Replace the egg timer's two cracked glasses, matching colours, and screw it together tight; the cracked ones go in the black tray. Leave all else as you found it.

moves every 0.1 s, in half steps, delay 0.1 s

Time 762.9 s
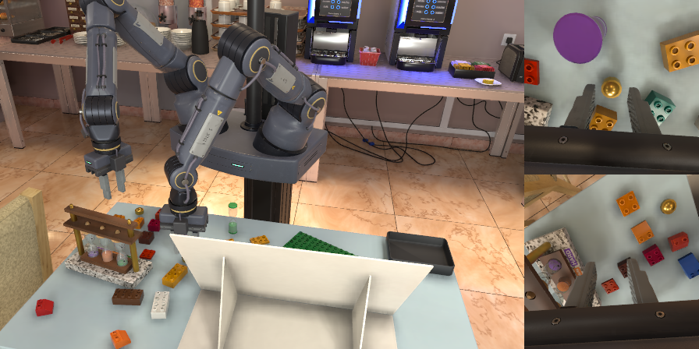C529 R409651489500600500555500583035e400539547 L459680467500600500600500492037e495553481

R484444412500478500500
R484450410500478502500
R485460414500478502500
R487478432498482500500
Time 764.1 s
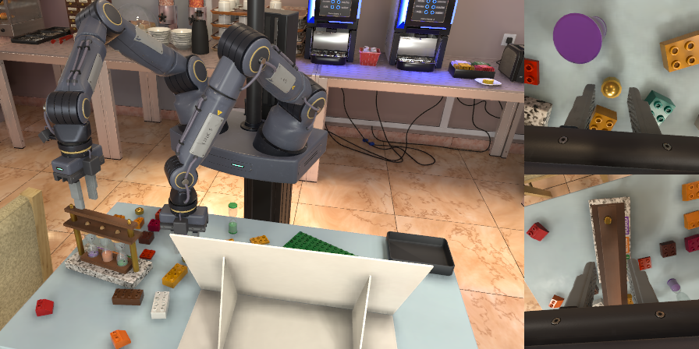C529 R403640461500600500534500594035e401550533 L459680467500600500600500492037e495553482

R500538500500502500500
R500524502
R502512502500500500465
hold
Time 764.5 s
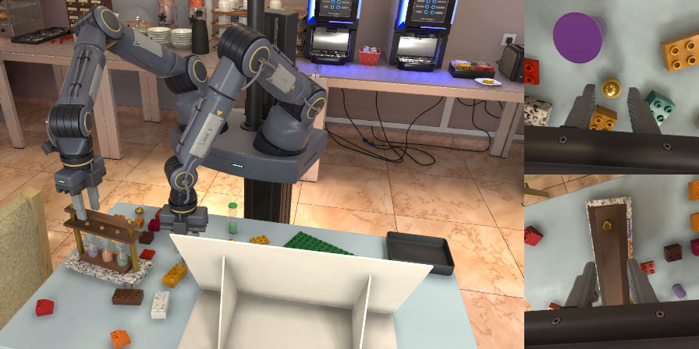C529 R403648461500600500535500594035e401554531 L459680467500600500600500492037e495553481

R500500502
hold
hold
hold
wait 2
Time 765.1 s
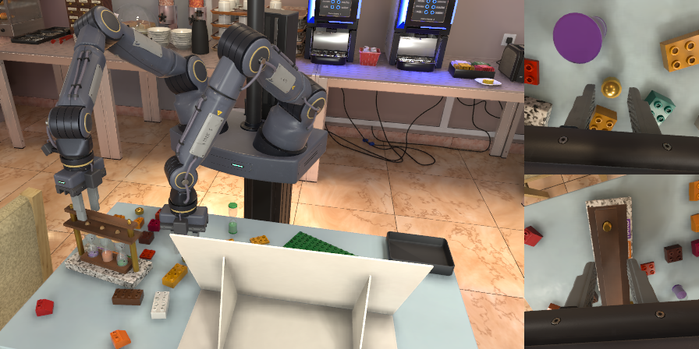C529 R403648461500600500535500594035e401554531 L459680467500600500600500492037e495553481

hold
hold
R502496502 L502496502
R502486502 L500482502500510500500
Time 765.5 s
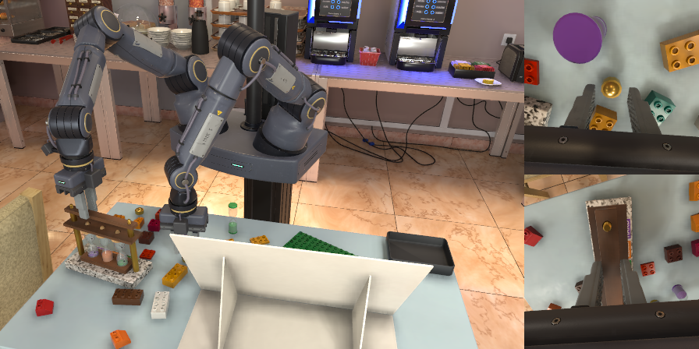C529 R403648461500600500535500594019e401554531 L459680467500600500600500492037e495553481

R502472502 L498462500500522500500
R502460502 L492432495500544500500
R501456508500502500500 L485410492500564500493
R497468526500506500500 L471398485500582500500
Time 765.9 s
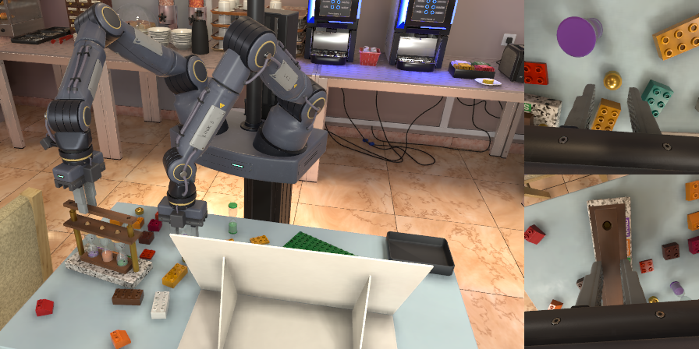C529 R403644461500600500535500594019e401552533 L458673466500600500597500476037e499549482

R493492547500508500500 L462402480500592500500
R486522569500510500500 L450412474500594500500
R485544581500512500500 L443422470500594500500
R485560585500512500500 L435432467500596500500
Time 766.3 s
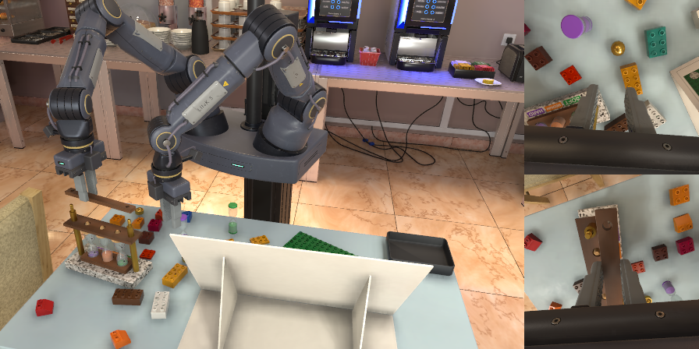C529 R402641469500600500540500592019e399546539 L450652462500600500564500423030e508544482

R487568579500512500500 L433442465500596500500
R489578567500512500500 L435456467500594500500
R492588557500512500500 L441470469500590500500e466548480
R493594542502510500500 L460494480500566500500e472544483
